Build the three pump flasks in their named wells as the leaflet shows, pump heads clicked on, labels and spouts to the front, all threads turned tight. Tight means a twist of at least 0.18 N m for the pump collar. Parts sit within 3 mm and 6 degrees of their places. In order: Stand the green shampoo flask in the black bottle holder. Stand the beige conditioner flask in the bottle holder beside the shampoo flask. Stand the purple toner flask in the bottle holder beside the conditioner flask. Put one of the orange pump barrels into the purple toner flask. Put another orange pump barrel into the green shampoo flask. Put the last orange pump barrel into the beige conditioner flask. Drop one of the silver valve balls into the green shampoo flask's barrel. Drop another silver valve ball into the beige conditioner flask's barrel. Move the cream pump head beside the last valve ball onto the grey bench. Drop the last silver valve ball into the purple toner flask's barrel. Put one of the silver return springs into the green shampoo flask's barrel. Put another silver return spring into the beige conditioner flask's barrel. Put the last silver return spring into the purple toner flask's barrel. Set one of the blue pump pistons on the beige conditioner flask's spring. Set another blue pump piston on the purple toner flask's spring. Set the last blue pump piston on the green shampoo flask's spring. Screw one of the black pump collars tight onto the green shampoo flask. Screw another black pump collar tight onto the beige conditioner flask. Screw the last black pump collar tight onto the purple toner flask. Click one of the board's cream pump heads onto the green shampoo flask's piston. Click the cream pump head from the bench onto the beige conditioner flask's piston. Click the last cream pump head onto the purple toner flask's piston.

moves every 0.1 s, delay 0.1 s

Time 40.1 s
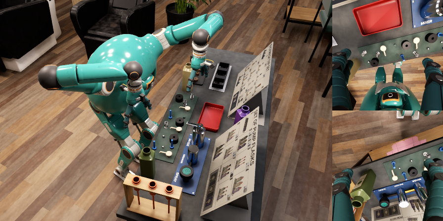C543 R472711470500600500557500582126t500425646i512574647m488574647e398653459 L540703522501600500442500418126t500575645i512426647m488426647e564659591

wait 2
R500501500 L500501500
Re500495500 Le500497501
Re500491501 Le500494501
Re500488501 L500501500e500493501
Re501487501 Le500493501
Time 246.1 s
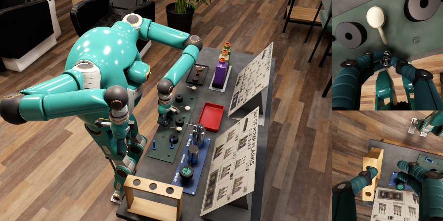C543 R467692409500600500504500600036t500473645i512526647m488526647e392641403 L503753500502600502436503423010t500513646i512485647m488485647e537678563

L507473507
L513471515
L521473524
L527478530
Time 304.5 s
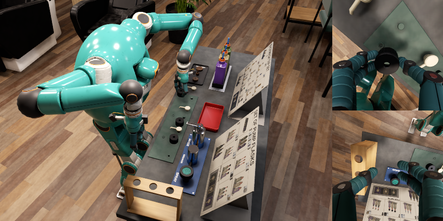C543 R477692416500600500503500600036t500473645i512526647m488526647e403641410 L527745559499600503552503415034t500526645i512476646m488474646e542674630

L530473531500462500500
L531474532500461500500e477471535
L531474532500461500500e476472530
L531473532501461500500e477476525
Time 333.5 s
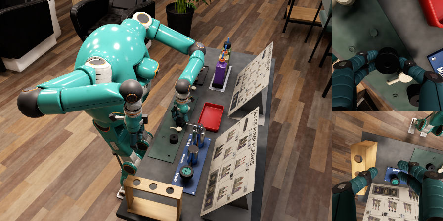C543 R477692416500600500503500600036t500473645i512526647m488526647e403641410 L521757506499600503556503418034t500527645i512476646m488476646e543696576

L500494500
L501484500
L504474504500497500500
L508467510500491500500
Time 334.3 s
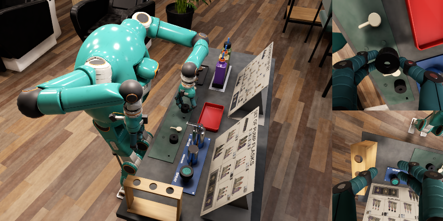C543 R477692416500600500503500600036t500473645i512526647m488526647e403641410 L531736518498600501582502443034t500527645i512476647m488476646e548686589

L530477535501469501500
L530477536500469500500
L531477536501469500500
L531476536501470500500
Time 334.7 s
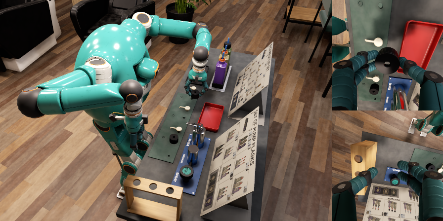C543 R477692416500600500503500600036t500473645i512526647m488526647e403641410 L544726534497600500599503487034t500527645i512476647m488476646e548680607

L531477535500470500500
L530477535500469500500
L530477536501469500500e491472532
L531477536501470500500e490469530
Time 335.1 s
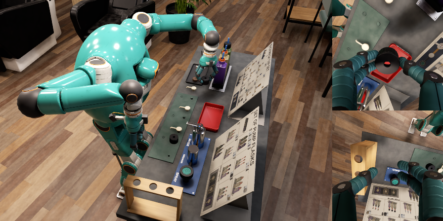C543 R477692416500600500503500600036t500473645i512526647m488526647e403641410 L557716550497600499594503534034t500527645i512476647m488476646e545671623

L531476535501470500500
L530478536501469500500
L531476536500469499500
L531476536500469499500
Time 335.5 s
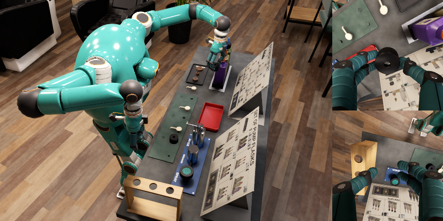C543 R477692416500600500503500600036t500473645i512526647m488526647e403641410 L571705566498600498568503573034t500527645i512476647m488476646e540662633

L530477536501469500500
L529478537501470500500
L527482539500470499500
L525487543500469499500
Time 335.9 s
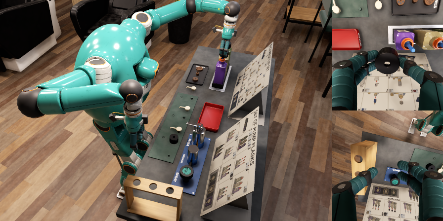C543 R477692416500600500503500600036t500473645i512526647m488526647e403641410 L583695583499600497527503596034t500527645i512476647m488476646e536657638

L521492547501469500500
L518497549501470500500
L516500547501471499500
L514502542500474499500
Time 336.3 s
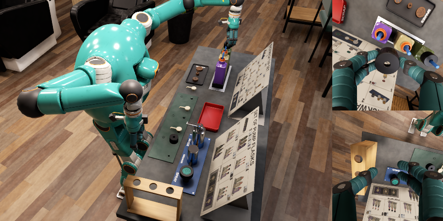C543 R477692416500600500503500600036t500473645i512526647m488526647e403641410 L592693604501600497481503598034t500527645i512476647m488476646e531655645

L510504533500480500500
L507508521501487500500
L504507511501494499500
hold
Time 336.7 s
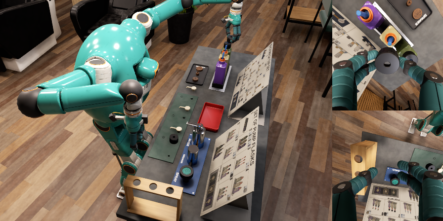C543 R477692416500600500503500600036t500473645i512526647m488526647e403641410 L595696614501600498460503591034t500527645i512476647m488476646e529656647

L500501500500500500500
hold
hold
hold
L492503497
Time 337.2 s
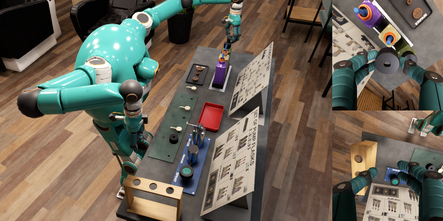C543 R477692416500600500503500600036t500473645i512526647m488526647e403641410 L595696614501600498460503591034t500527645i512476647m488476646e529656647

L486507494499500500500
L486513495
L490518496
L495518498499500501500
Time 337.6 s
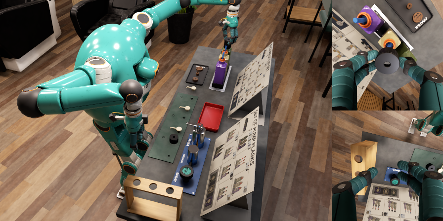C543 R477692416500600500503500600036t500473645i512526647m488526647e403641410 L590701612502600497460503591034t500527645i512476647m488476646e525657651

L499515499
L500509500
L500503500
hold
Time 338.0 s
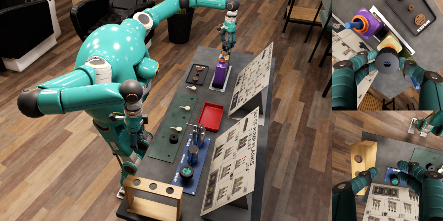C543 R477692416500600500503500600036t500473645i512526647m488526647e403641410 L589706612501600496460504591034t500527645i512476647m488476646e525658652

hold
L500501500
L500503500
L500504500
L500504500
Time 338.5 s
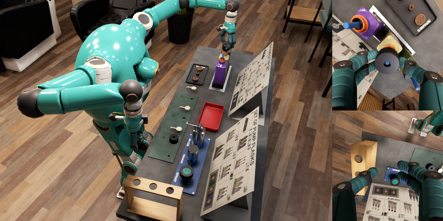C543 R477692416500600500503500600036t500473645i512526647m488526647e403641410 L589707612501600496460504591034t500527645i512476647m488476646e525658652

L500504500
L499504500
L499504501
L499504501
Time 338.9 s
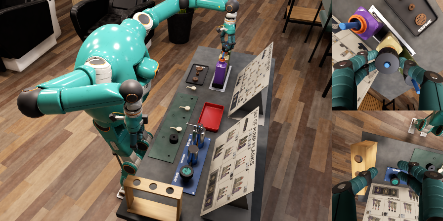C543 R477692416500600500503500600036t500473645i512526647m488526647e403641410 L589709612501600496460504591034t500527645i512476647m488476646e525659652

L499505501
L499505501
L499505501
L500505501
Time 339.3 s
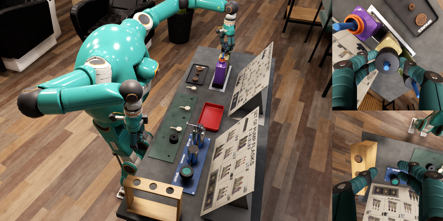C543 R477692416500600500503500600036t500473645i512526647m488526647e403641410 L589711612501600496460504591034t500527645i512476647m488476646e524659653

L500505500
L500505500
L500505500
L500506500
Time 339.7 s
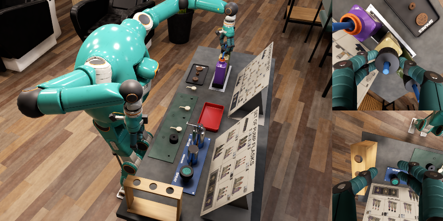C543 R477692416500600500503500600036t500473645i512526647m488526647e403641410 L589713613501600496460504591034t500527645i512476647m488476646e524660653

L500506500
L500506500
L500504500
L500500500
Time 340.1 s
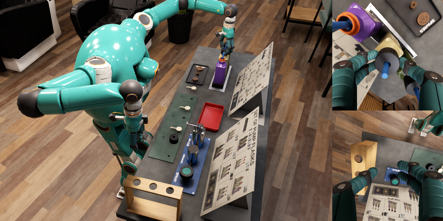C543 R477692416500600500503500600036t500473645i512526647m488526647e403641410 L589715612501600496460504591034t500527645i512476647m488476646e524660653

hold
L500500500
hold
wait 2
L500500500500502500500
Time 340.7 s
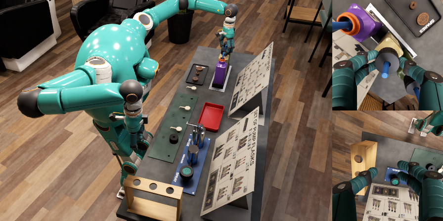C543 R477692416500600500503500600036t500473645i512526647m488526647e403641410 L589715612501600496460504591034t500527645i512476647m488476646e524660653

L500501500500512500500
L500502500500524500500
L500502500500534500500
L500502500501541500500
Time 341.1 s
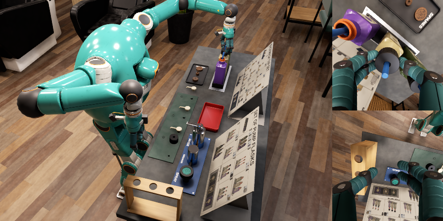C543 R477692416500600500503500600036t500473645i512526647m488526647e403641410 L589715612500600496484504599034t500527645i512476647m488476646e525661653

L500502501501544500500
L501502501500545500500
L501501500500545501500
L501501500500545500500
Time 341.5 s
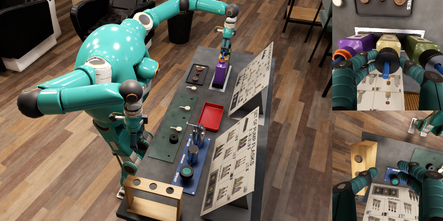C543 R477692416500600500503500600036t500473645i512526647m488526647e403641410 L589715613498600497548504587034t500527645i512476647m488476646e526662651

L501501500500544500500
L500501500501544500500
L500501499500545500500
L500502499500545500500
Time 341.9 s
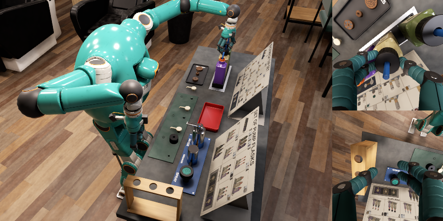C543 R477692416500600500503500600036t500473645i512526647m488526647e403641410 L589715612497600500593503538034t500527645i512476647m488476646e527663650

L500501500500544500500
L500501500500544500500
L500502499500545500500
L500502499500545500500
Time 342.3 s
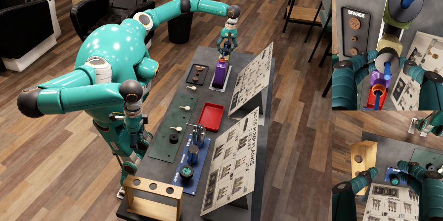C543 R477692416500600500503500600036t500473645i512526647m488526647e403641410 L589715612497600502598503479034t500527645i512476647m488476646e527663650

L500501499500545500500
L500501499500544500500
L500501499500544500500
L500501500500545500500
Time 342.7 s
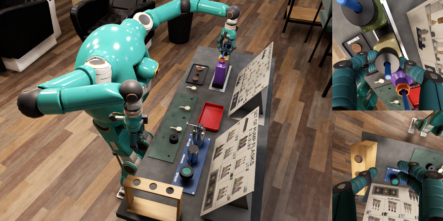C543 R477692416500600500503500600036t500473645i512526647m488526647e403641410 L589715612499600504556504417034t500527645i512476647m488476646e527664650

L499501500500545500500
L499501499499544500500
L499501499499544500500
L499501500500545500500
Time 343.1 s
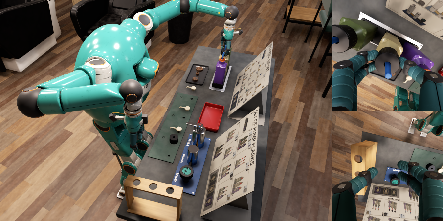C543 R477692416500600500503500600036t500473645i512526647m488526647e403641410 L589715612501600504500504400034t500527645i512476647m488476646e527663651

L500502500500545500500
L500502500500544500500
L499501500500544500500
L499501501500545501500
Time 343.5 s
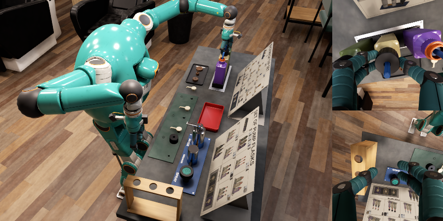C543 R477692416500600500503500600036t500473645i512526647m488526647e403641410 L589715612504600503431505428034t500527645i512476647m488476646e525663652

L499501501499544501500
L499501501499543500500
L499502500500539500500
L500501500500532501500
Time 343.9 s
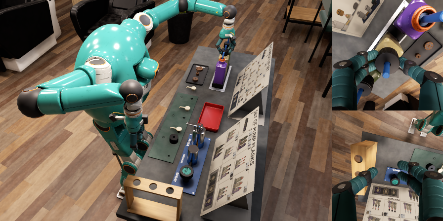C543 R477692416500600500503500600036t500473645i512526647m488526647e403641410 L589715612505600500401505486034t500527645i512476647m488476646e524663653

L500501500500520501500
hold
hold
L500501500500500500500t500483494i500514496m500513496
